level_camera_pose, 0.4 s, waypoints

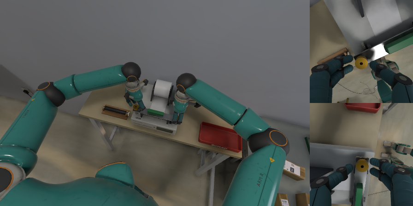R 128 666 368, 0 100 0, -11 0 -99, 34, tips 0 -26 145, 12 25 147, -12 25 147. L -67 667 418, 1 100 1, 71 0 -71, 34, tips 0 26 145, 12 -25 146, -12 -25 147. Base. Camera 1586, 3 84 55, 100 -4 0
R532666342500600500489500401034t500500500i500500500m500500500 L483667354501600501571500429034t500500500i500500500m500500500 B500500500

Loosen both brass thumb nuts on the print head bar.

R532665342500600500412500452034 L483665354502600501483501401034
